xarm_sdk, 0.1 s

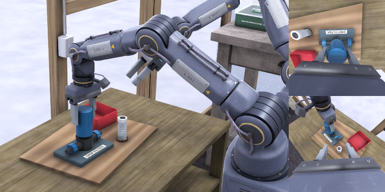R 552 27 247, 46 51 -73, 75 -66 0, 59. L 636 187 139, 0 0 -100, 18 98 0, 63. Base. Camera -222 1300 837, 45 -79 -40, -86 -51 4
right.set_servo_cartesian([552.1, 27.1, 247.1, 179.7, -43.2, 48.6])
right.set_gripper_position(452)
left.set_servo_cartesian([635.6, 186.8, 138.6, 179.9, -0.3, 169.7])
left.set_gripper_position(490)
base.move(0.0, 0.0, 0.0)

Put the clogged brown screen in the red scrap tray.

right.set_servo_cartesian([552.1, 27.0, 247.1, 179.7, -43.2, 48.6])
left.set_servo_cartesian([635.3, 186.0, 137.7, 180.0, -0.4, 140.0])
base.move(-0.1, -0.1, 0.0)
